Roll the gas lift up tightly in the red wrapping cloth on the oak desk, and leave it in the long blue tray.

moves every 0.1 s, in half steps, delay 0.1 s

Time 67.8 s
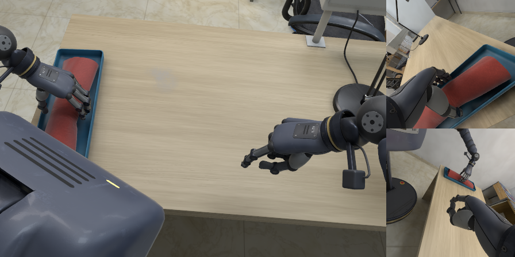C553 R551657344500600500407500536000t533578594i529610621m505540564r490538558l478537555e602630267 L432695400500600500400500508081t515501624i521406625m504405626r488405621l473408608e355628352

L500518500
hold
L501500498
Lt500496500i500504500m500503499r500505500l500505501
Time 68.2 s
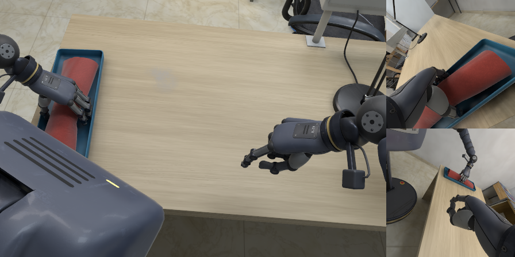C553 R551657344500600500407500536000t533578594i529610621m505540564r490538558l478537555e602630267 L432700400500600500400500508080t515501624i521406625m504406626r488405621l473408608e355628352

L500500500t500495500i500505500m500504499l500506501
Lt500495500i500505500m500505500r500506500l499505501
Lt500495500i500505500m500505500r500506500l499500499
Lt500495500i500505500m500505500r500505500l499498499
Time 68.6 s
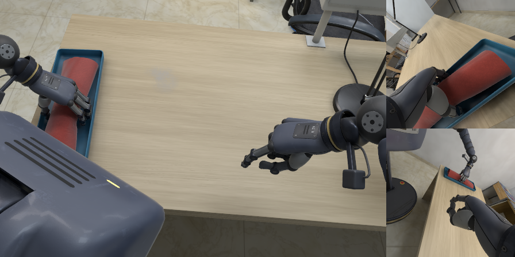C553 R551657344500600500407500536000t533578594i529610621m505540564r490538558l478537555e602630267 L432700400500600501400500508072t515497624i521410625m504410625r488410621l474416611e355628352

Lt500495500i500505500m500505500r500505500l499497498
Lt500495500i500505500m500505500r500505500l499497498
Lt500495500i500505500m500505500r500505500l499496498
Lt500495500i500505500m500505500r500505500l499492498
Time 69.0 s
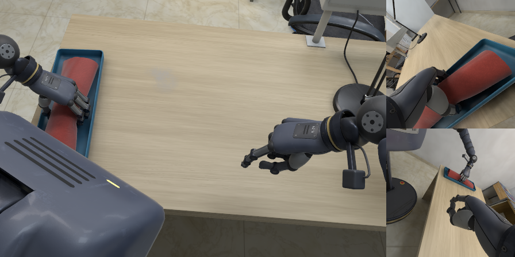C553 R551657344500600500407500536000t533578594i529610621m505540564r490538558l478537555e602630267 L432700400500600501400500508060t515491624i521416625m504416625r488416621l473418611e355628352

Lt500495500i500505500m500505500r500505500
Lt500496500i500505500m500505500r500505500
Lt500496500i500505500m500505500r500505500
Lt500496500i500505500m500505500r500505500
